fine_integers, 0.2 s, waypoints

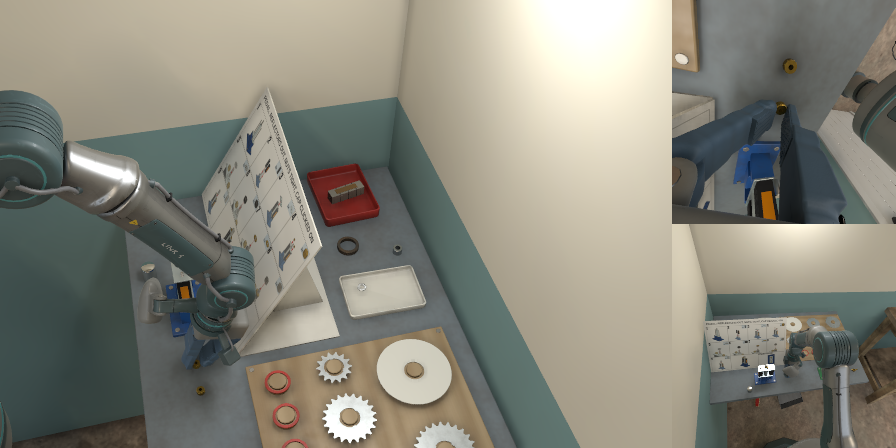R 468 199 27, -33 -1 -94, -87 -39 31, 12. Base. Camera 767 -478 1145, -6 68 -73, 99 13 4
46837,19884,2692,24328,-16072,-4072,1162,0,0,0

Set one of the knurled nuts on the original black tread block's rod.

45182,24707,14692,24338,-16076,-4065,1122,-87,-1,-1
